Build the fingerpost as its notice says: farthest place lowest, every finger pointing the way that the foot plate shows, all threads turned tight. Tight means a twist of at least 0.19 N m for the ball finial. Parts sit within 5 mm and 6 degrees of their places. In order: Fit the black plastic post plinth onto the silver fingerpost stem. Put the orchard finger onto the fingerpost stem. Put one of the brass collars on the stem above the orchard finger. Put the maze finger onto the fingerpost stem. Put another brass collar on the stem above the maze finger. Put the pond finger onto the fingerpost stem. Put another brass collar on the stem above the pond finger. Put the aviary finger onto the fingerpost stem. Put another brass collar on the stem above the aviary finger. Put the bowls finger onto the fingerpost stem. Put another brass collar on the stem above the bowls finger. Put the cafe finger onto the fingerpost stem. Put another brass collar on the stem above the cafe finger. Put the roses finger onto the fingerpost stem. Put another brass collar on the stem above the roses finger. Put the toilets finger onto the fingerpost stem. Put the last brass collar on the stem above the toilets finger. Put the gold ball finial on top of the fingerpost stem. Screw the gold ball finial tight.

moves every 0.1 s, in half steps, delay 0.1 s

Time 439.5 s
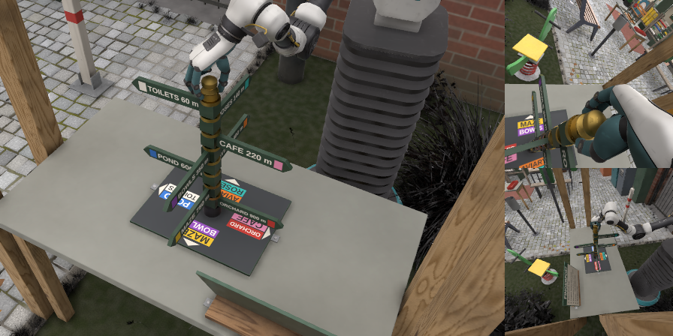C547 R482681480501600500402501479035t515521624i524571625m506571625r490541558l479540552e541679539

R503496504502604501500t502519496i499490498m500491498r500501499
R503496504501586503500t502514497i499492498m500493498l500501499
R503496504501570503500r499501499
R504496502500562500500r499501499
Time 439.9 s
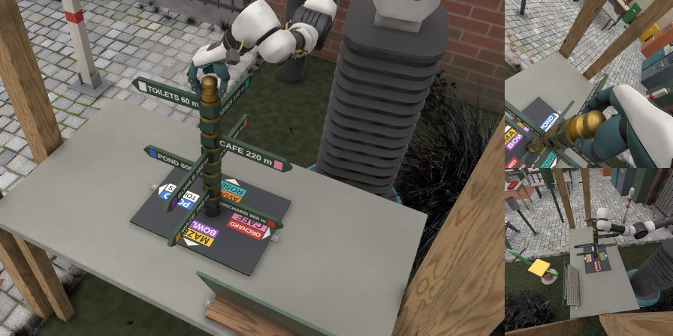C547 R482681480500600500407500536035t515521624i524571625m506571625r490542557l478541551e545669533

R504496502500548500500t502515497
hold
hold
hold
